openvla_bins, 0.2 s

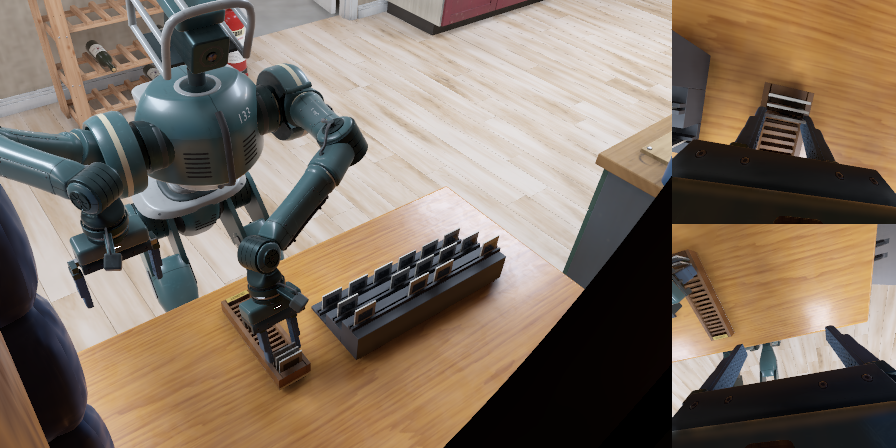R -362 104 1026, -3 75 66, -82 36 -45, 110. L -103 241 1164, 16 90 41, -82 36 -45, 49. Base. Camera 1772, 3 -75 -66

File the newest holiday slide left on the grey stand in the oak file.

128 128 128 128 128 128 255 128 128 128 128 128 128 148 128 128 128
